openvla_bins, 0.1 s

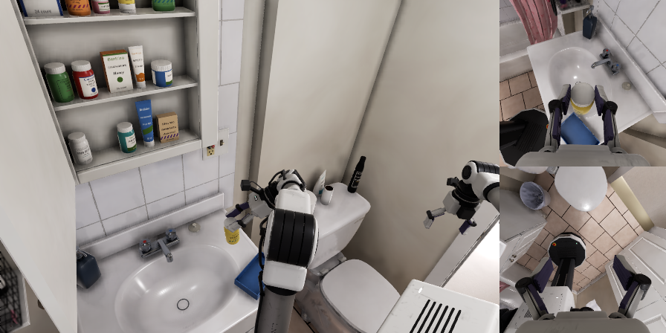R 607 196 942, -7 80 60, 98 16 -10, 96. L -54 168 926, -80 54 27, -14 -60 79, 40. Camera 1867, 7 -80 -60

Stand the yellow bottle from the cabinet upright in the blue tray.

128 128 128 128 128 128 255 140 141 135 128 124 125 81
